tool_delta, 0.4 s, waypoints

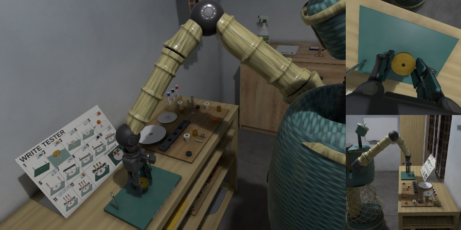R -222 714 678, 0 100 0, -52 0 -85, 53. Base. Camera 794, -7 53 85, 99 13 0

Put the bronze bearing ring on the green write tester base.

R500500509500500500490 B500500500
